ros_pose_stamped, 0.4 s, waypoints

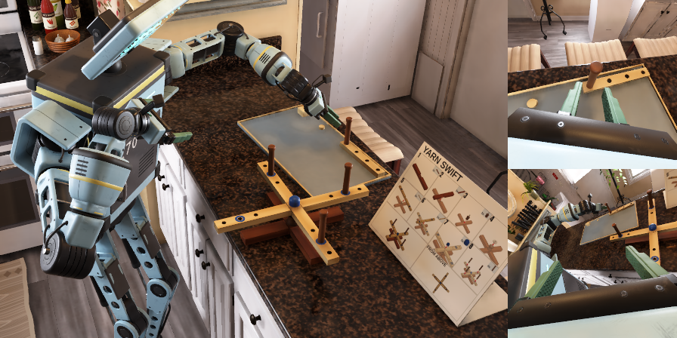R 281 -115 410, 18 90 -40, 86 -35 -38, 110. L 543 524 123, 65 31 -69, 41 -91 -2, 36. Base. Camera 982 -1273 1209, -31 75 -58, 92 39 1
right_pose: {position: {x: 0.2809, y: -0.1148, z: 0.4102}, orientation: {x: -0.748, y: -0.378, z: -0.338, w: 0.428}}
right_gripper: {position: 0.1100}
left_pose: {position: {x: 0.5433, y: 0.5240, z: 0.1229}, orientation: {x: -0.901, y: -0.190, z: -0.379, w: 0.092}}
left_gripper: {position: 0.0356}
base: {forward: 0.0000, left: 0.0000, turn_left: 0.000}

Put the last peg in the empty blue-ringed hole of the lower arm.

right_pose: {position: {x: 0.2814, y: -0.1147, z: 0.4100}, orientation: {x: -0.748, y: -0.378, z: -0.338, w: 0.429}}
left_pose: {position: {x: 0.5857, y: 0.5454, z: 0.0800}, orientation: {x: -0.901, y: -0.189, z: -0.379, w: 0.093}}
base: {forward: -0.0002, left: -0.0001, turn_left: 0.000}
